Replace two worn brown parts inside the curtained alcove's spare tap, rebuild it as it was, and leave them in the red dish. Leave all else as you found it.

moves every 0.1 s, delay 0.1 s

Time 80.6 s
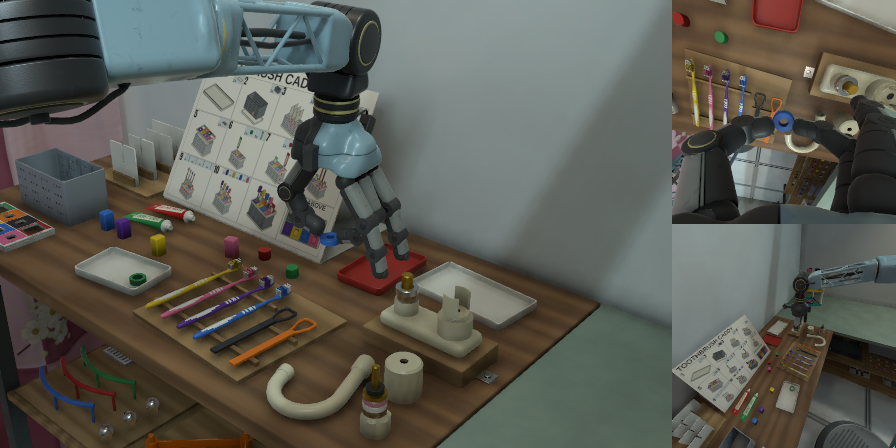C525 R504629513495600503583506444021t500476658i530595676m500521660r470596676e439539419

R551498476500506499500
R551500477499505499500
R550502478499505499500
R549505479499505499500
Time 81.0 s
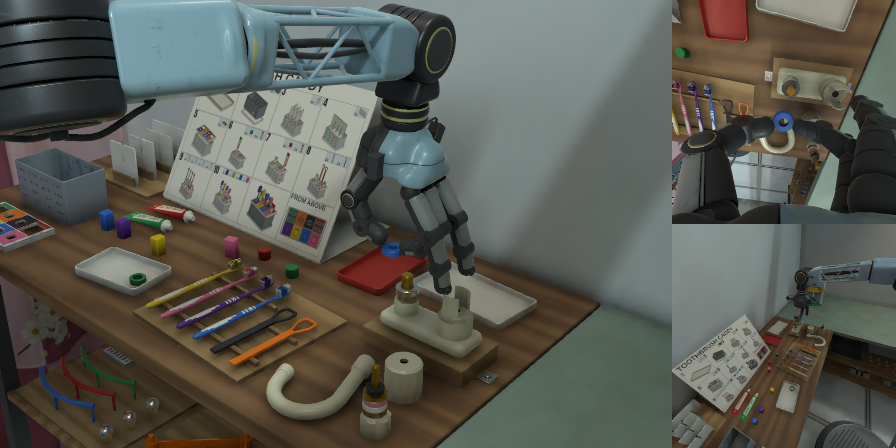C525 R525629503495600503578506438021t500476658i530595676m500521660r470596676e443545425

R541509482500504499500
R529513487500503499500
R516511493499502498500
R506506498
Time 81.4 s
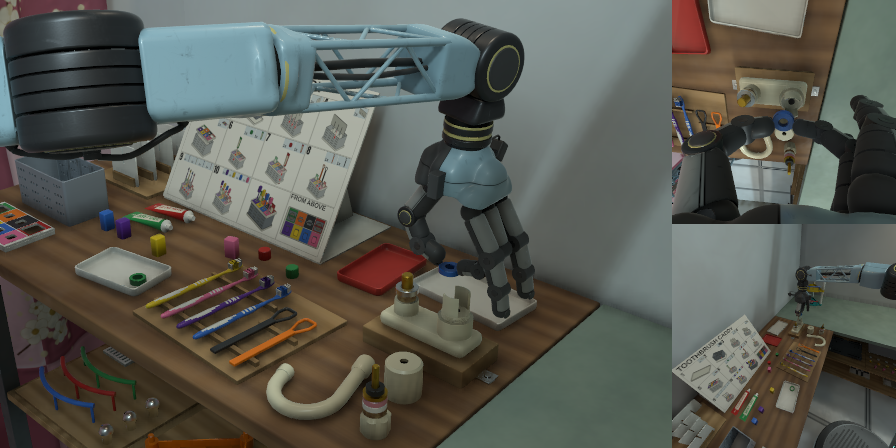C525 R540632496495600504575506434021t500476658i530595676m500521660r470596676e446551430

hold
hold
hold
R500506501
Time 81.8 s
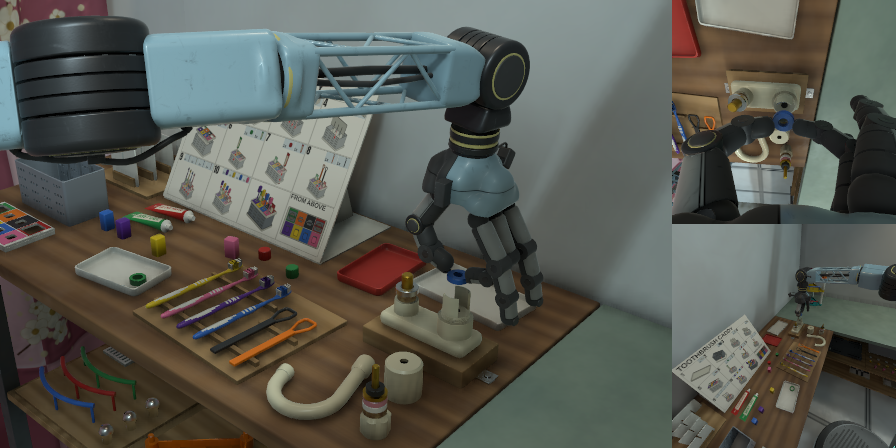C525 R540633496497600503574504433021t500476658i530595676m500521660r470596676e446551430

R500512502
R500514502
R500511501
R500509500
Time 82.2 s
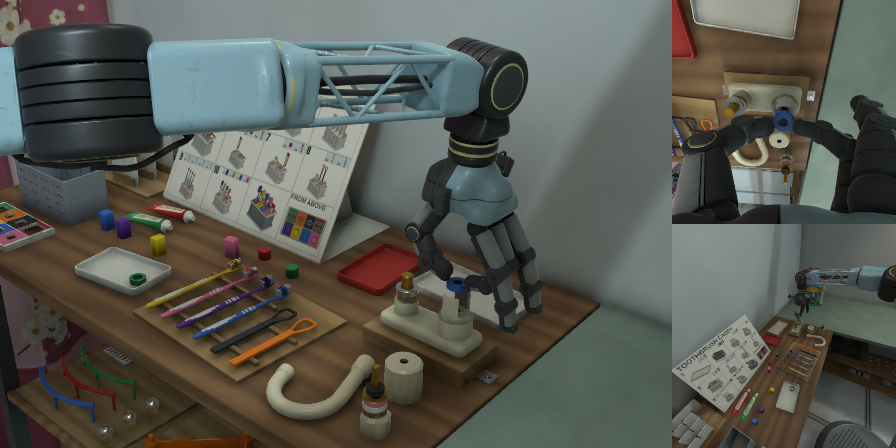C525 R540638496497600503574504433021t500476658i530595676m500521660r470596676e447553430

R500509500
R500510500
R500511500
R500512500
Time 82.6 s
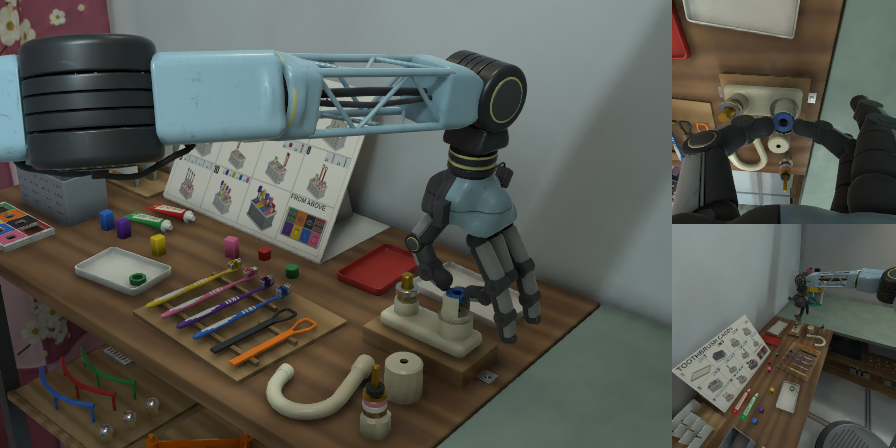C525 R540642496497600503574504433021t500476658i530595676m500521660r470596676e447555430

R500511500
R500506501
R500502501
hold
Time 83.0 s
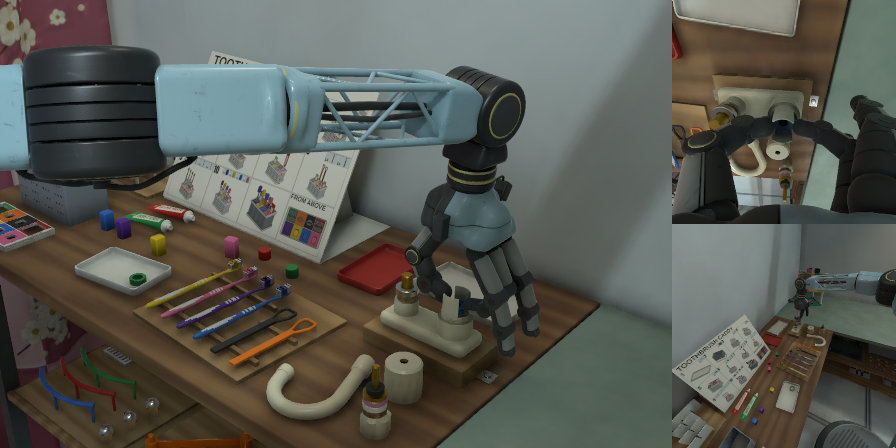C525 R540645496497600503574504433021t500476658i530595676m500521660r470596676e448557431

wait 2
Rt500507496m500489495r500499500
Rt500503499m500496499
Rt500499500m500501500r500501500
Rr500501500
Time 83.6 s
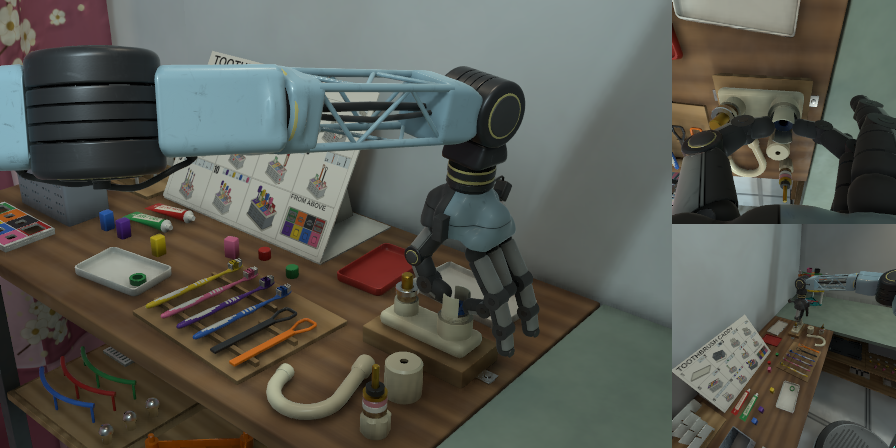C525 R541645496497600503574504433021t500476658i530595676m500521661r470595676e448557431

Rt500498500m500502500
Rt500497500i500510495m500504500r500509495
Rt500496500i500517491m500504500r500517490
Rt500497500i500522486r500517490
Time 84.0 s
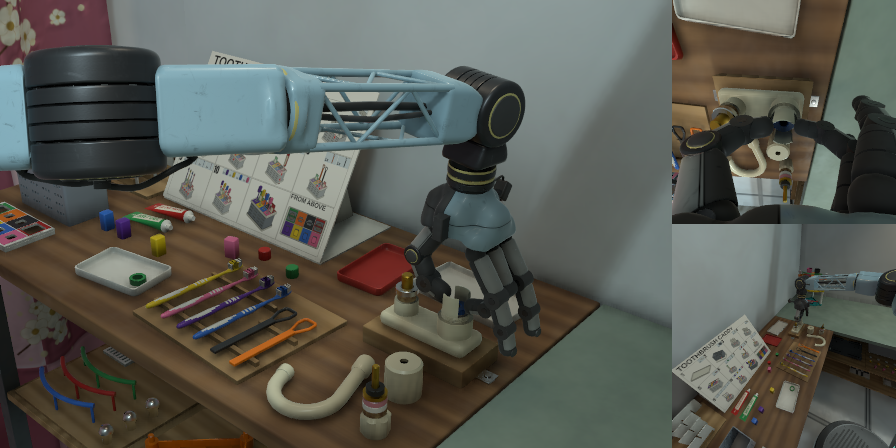C525 R541645496497600503574504433027t500474658i530604672m500524660r470604672e448557431

Ri500518487r500515490
Ri500510492r500512491
Ri500507494r500510492
Ri500504496
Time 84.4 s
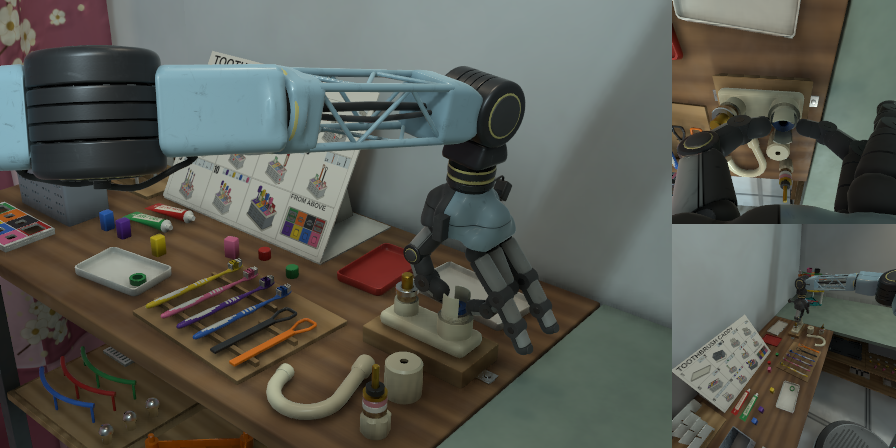C525 R541645496497600503574504433030t500472658i530621660m500526660r470621660e448557431

Ri500503497
hold
Rr500501499
R500498500t500499500m500502500
R500488500
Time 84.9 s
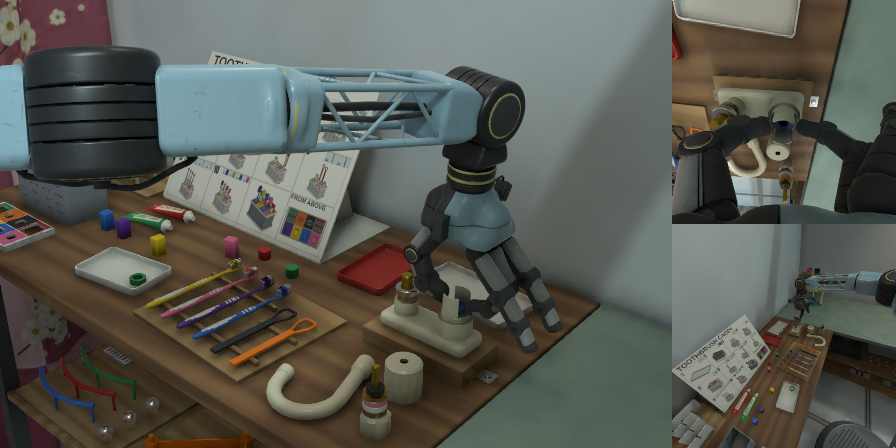C525 R541645496497600503574504433031t500472658i530624657m500526661r470624657e448557431

R498478501500502500500
R491473506500514499500t500499500
R484476512499527499500
R480483516499534499500e494478496
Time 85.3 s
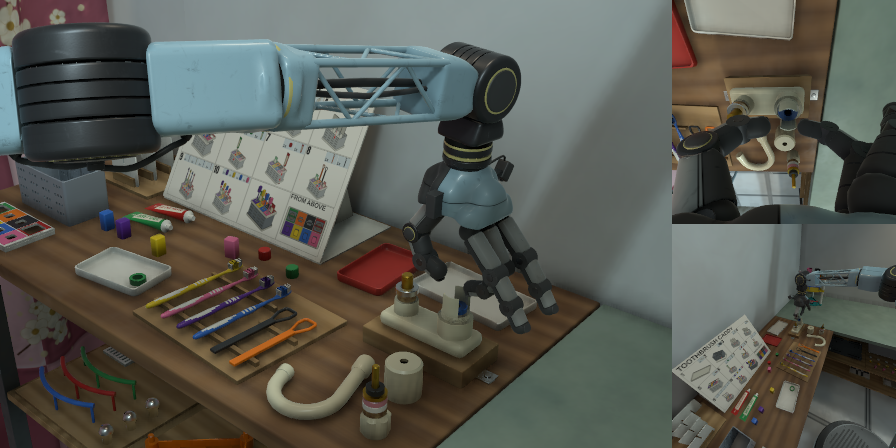C525 R537636499498600503560503420033t500471658i530624657m500527661r470624657e446549429

R480489517499536499500e496482499
R479494517499536500500
R478495518499534500500
R481496517499527500500
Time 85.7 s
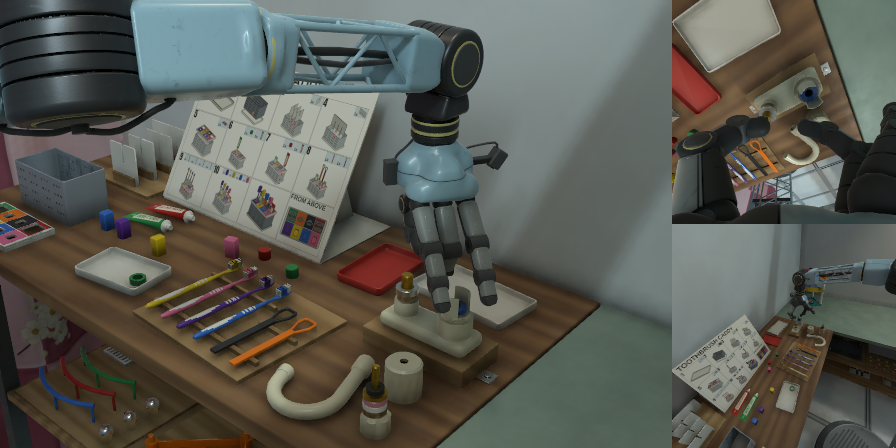C525 R529632506501600501514501401033t500471658i530624657m500527661r470624657e444541429

R485497513499519500500
R492498507500510501500
R496500502500503501500
R500500500
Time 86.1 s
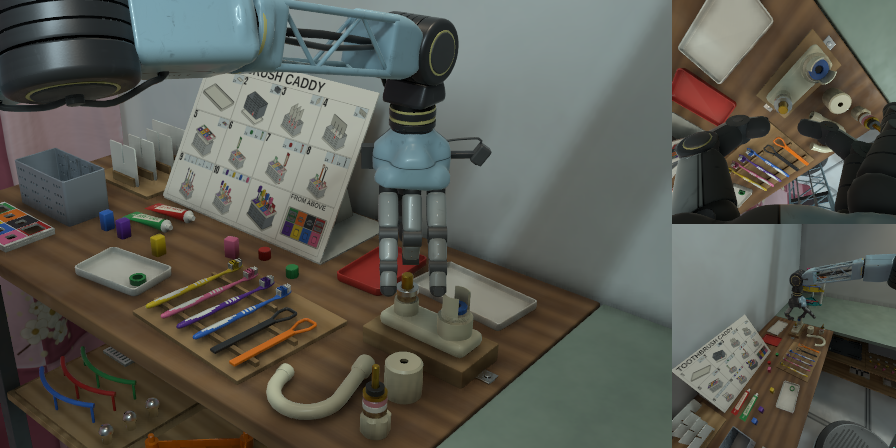C525 R525632509500600500496500400033t500471658i530624657m500527661r470624657e443538431

hold
R500502500
R500511500
R500521500
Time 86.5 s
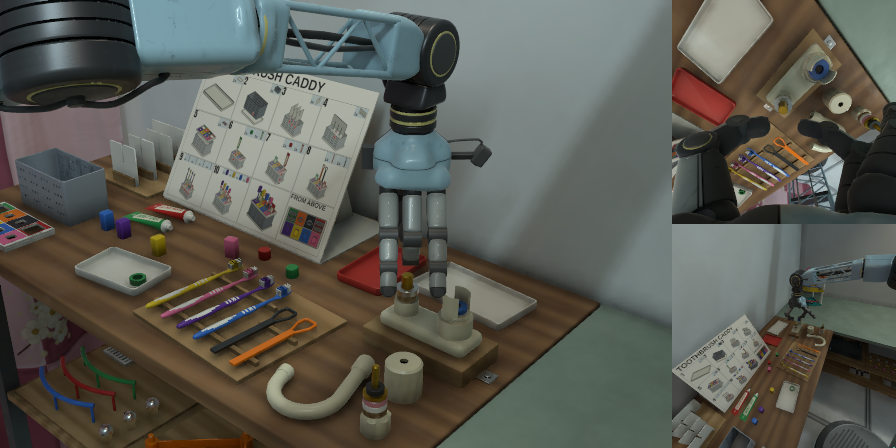C525 R525633509500600500496500400033t500471658i530624657m500527661r470624657e443539431

R500526500
R500524500
R500520500
R500518500
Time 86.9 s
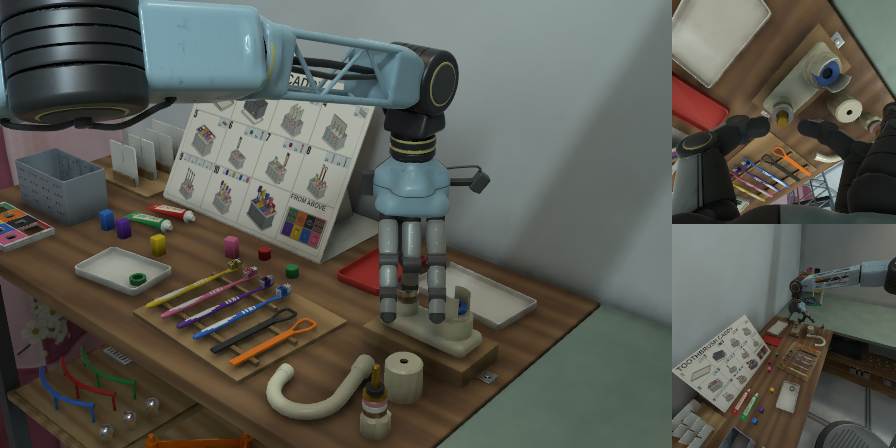C525 R525643509500600500497500400033t500471658i530624657m500527661r470624657e445544431

R500511500
hold
hold
hold
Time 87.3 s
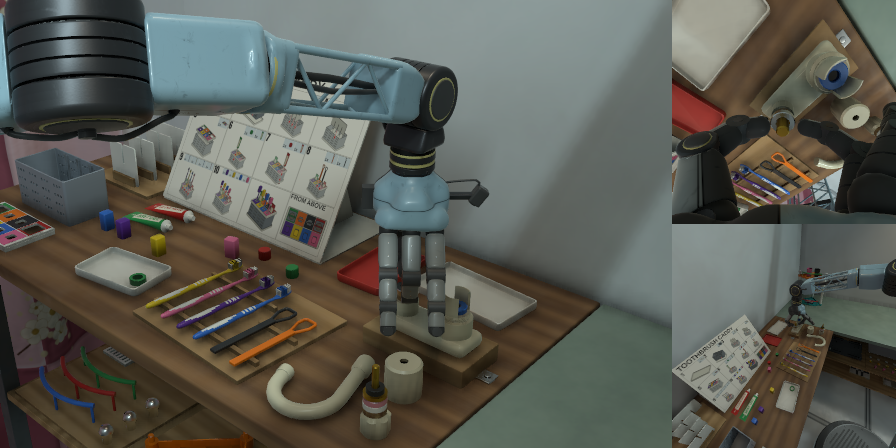C525 R525646509500600500497500400033t500471658i530624657m500527661r470624657e445545431

R500500500t500502500m500498499
Rt500505500m500494499
Rt500505500
Rt500504500m500495500
Rt500498500m500495500
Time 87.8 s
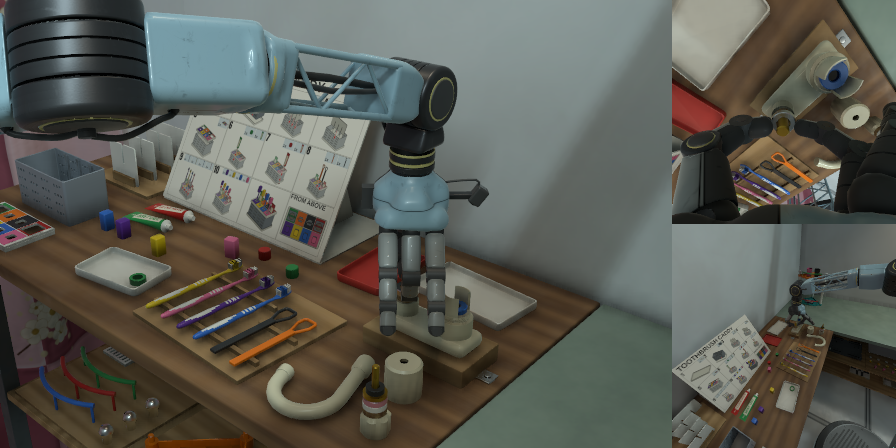C525 R525646509500600500497500400024t500474658i530624657m500522660r470624657e445545431

Rt500499499m500498499
Rt500503497i500496504m500493496r500495504
Rt500507496i500493506m500489494r500493506
Rt500509496i500493506m500487493r500492506
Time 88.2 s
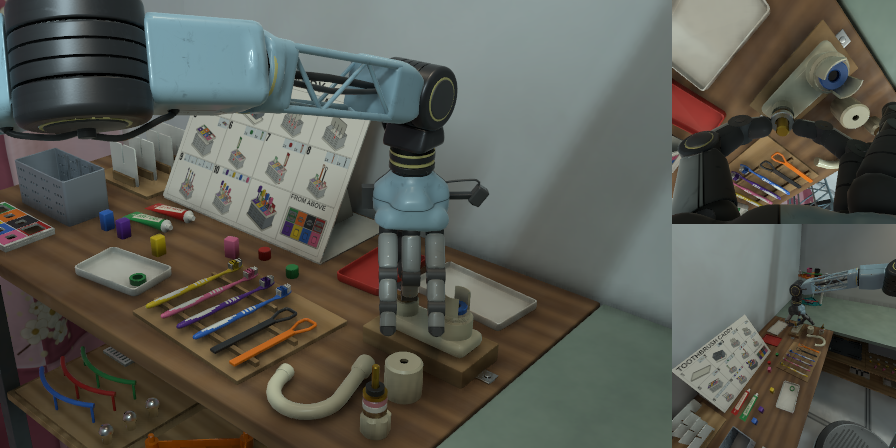C525 R525646509500600500497500400024t500473657i530621660m500521659r470621660e445545431

Rt500510496i500492506m500486493r500492506
Ri500492506r500492506
Ri500492506r500492505
Ri500492505r500492505
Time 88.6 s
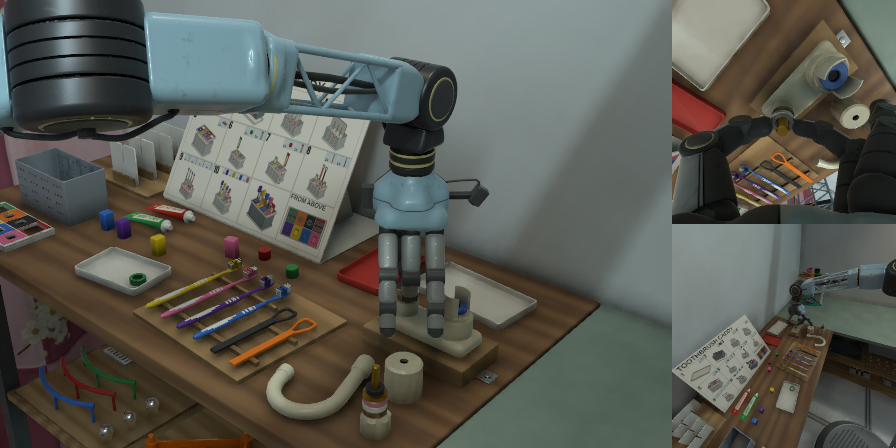C525 R525646509500600500497500400024t500474658i530612667m500521659r470611667e445545431

R500499500i500492505r500492505
R500494500i500492505r500492505
R500488500i500492505r500492504
R499484500i500494503r500492504
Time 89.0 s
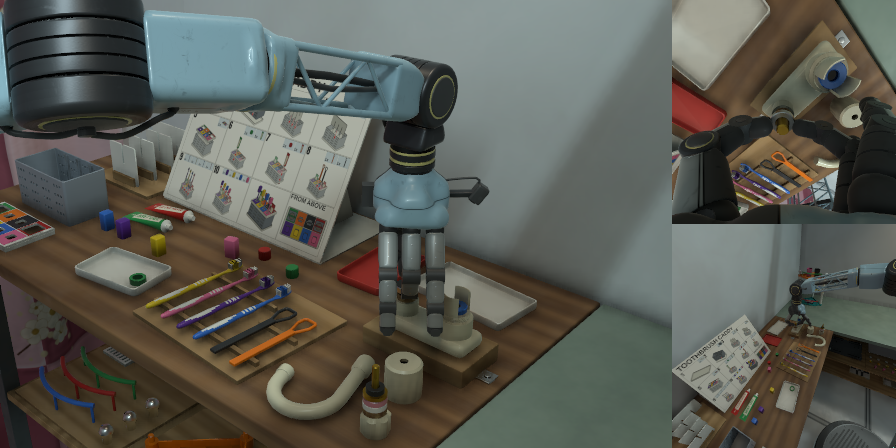C525 R525644509500600500497500400024t500474658i530602673m500521659r470601673e445544431

R499484500i500497501r500493503
R500485500500499500500
R500485497500498500500i500497501
R499487485500495501500
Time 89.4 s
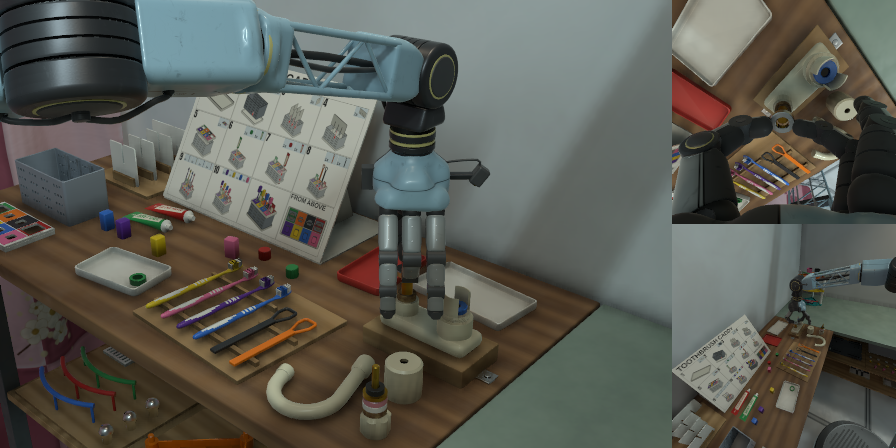C525 R525637509500600500498500400024t500474658i530598675m500521659r470595676e444541430

R497491471500490501500
R496501457500484500500
R495509451500480500500
R496516450500480501500
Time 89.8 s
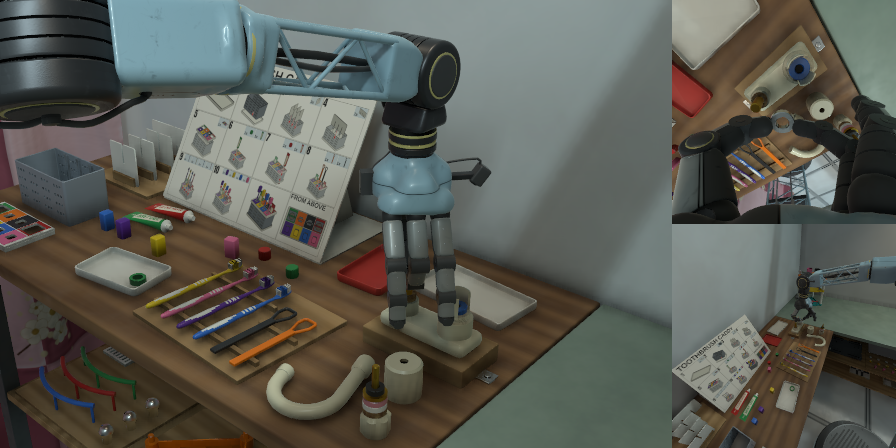C525 R523637494500600500518500402024t500474658i530596676m500521659r470595676e439540419

R496518455500481501500
R497519467500486500500
R497517480500491500500
R499511492
